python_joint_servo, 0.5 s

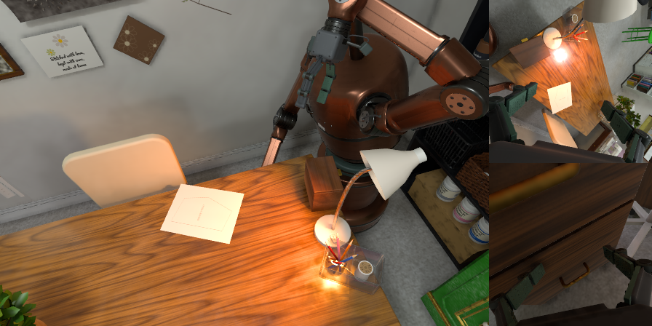R joints 46 2 -58 36 -65 20 -96, 594 218 334, 25 76 -60, 95 -32 -1, 137. L joints 33 140 43 115 132 -108 1, 418 324 1213, 42 33 -85, 65 55 53, 138. Torso joints 168. Camera 679 897 1754, -6 -63 -78, -97 23 -11
right.servo_j([0.795, 0.036, -1.018, 0.623, -1.138, 0.341, -1.675])
right.gripper.move(0.137)
left.servo_j([0.581, 2.438, 0.757, 2.007, 2.297, -1.884, 0.015])
left.gripper.move(0.138)
torso.move(0.168)

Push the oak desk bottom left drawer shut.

right.servo_j([0.797, 0.031, -1.021, 0.619, -1.140, 0.336, -1.667])
right.gripper.move(0.136)
